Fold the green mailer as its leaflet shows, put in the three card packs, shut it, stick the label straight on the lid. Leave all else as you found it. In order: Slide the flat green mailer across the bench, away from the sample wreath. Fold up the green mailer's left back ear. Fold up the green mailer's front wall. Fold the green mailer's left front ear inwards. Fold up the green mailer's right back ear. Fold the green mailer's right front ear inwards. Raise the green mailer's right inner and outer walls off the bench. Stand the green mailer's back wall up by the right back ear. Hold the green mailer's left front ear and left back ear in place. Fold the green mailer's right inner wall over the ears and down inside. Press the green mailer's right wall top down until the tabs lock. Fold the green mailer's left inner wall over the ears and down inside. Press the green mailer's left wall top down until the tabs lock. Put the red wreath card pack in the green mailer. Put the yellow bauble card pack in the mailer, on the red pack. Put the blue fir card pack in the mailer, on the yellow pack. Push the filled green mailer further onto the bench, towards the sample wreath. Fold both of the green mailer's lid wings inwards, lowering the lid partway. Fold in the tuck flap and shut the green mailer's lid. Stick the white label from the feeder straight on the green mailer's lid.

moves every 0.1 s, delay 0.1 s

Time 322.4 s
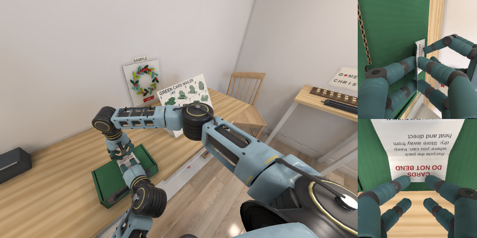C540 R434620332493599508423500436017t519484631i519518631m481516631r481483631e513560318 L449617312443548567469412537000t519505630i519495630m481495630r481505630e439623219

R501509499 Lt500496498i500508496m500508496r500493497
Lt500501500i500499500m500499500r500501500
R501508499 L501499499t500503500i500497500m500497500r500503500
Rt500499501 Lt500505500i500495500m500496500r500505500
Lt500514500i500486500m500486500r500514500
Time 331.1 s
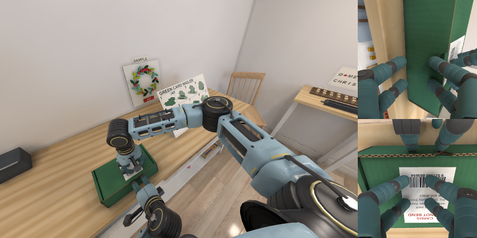C540 R450621317493599508424500436023t519481631i519520631m481520631r481480631e529558325 L460632300447556563464417543033t519524631i519476631m481476631r481524631e439624213

R505480502501500501500t500446492i500554492m500536500r500464500 L502486493497500497500t500542498i500464499m500464500r500548495e510501496
R509467506502500502500t500469496i500539494m500531500r500470500 L501486491497500497500t500528499i500471499m500471499r500540494e511501493
R519465515503500502500t500490500i500514499m500522499r500478499 L499485489497500497500m500482499r500517498e514501489
R528469524503500502500t500505504i500498503 L496485487497500497500r500501501e514501487
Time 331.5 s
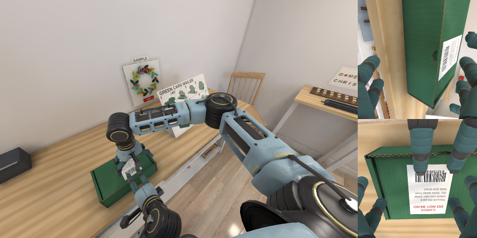C540 R452613318491599509424499436111t519427627i519572627m481558632r481443632e531555326 L461627297449560561461420546111t519565631i519439632m481439632r481570629e441624212

R534474531503500502500i500493504 L494485486497500498500r500495503
R536477533503500502500 L493486486497500498500e498500498
R536479533503500502500 L492487486496499498500e489500507
R536479532503500502500 L492488488497499498500e485499511
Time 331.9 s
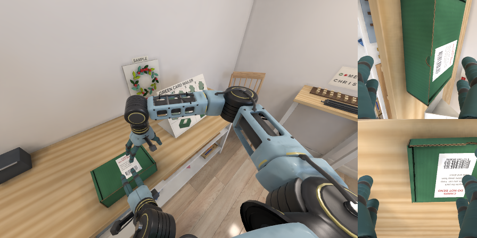C540 R464604329488598513424499435111t519433631i519567631m481566631r481434631e544551328 L459622293451564559459423549112t519567631i519434631m481434631r481567631e444624209

R536479532 L495492492e489499508
R534481530502500501500 L498496496499500499500e495499504
R523487519
R510493509 L500500499
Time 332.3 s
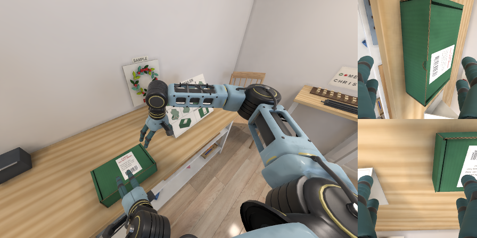C540 R476597341486598515424499435111t519433631i519566631m481566631r481434631e559549327 L457619290452567557457425551112t519567631i519434631m481434631r481566631e440624211

hold
hold
hold
hold
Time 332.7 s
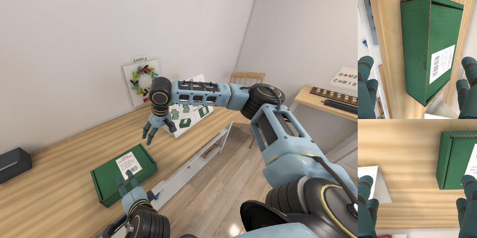C540 R478596342486598516424500435111t519433631i519566631m481566631r481434631e561549326 L457619290452567557457426551112t519567631i519434631m481434631r481566631e440624211

hold
L500500498
R499499498
L500499498
L500499498
hold
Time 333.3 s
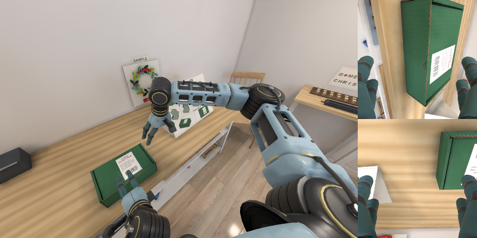C540 R477596342486598516424500435111t519433631i519566631m481566631r481434631e561549326 L457619290452567557457426551112t519567631i519434631m481434631r481566631e440624211

R500500499
hold
hold
hold
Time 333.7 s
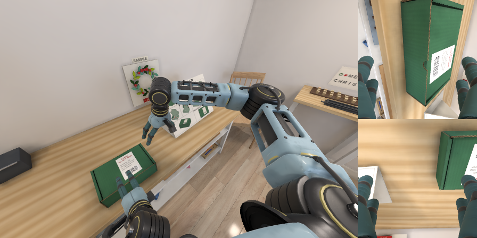C540 R477596342486598516424500435111t519433631i519566631m481566631r481434631e561549326 L457619290452567557457426551112t519567631i519434631m481434631r481566631e440624211

hold
hold
hold
hold
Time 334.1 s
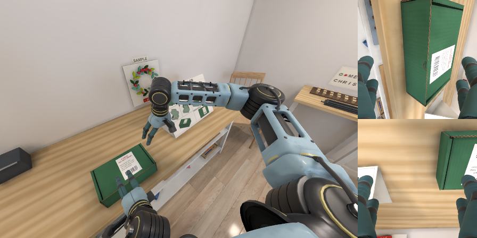C540 R477596342486598516424500435111t519433631i519566631m481566631r481434631e561549326 L457619290452567557457426551112t519567631i519434631m481434631r481566631e440624211

done
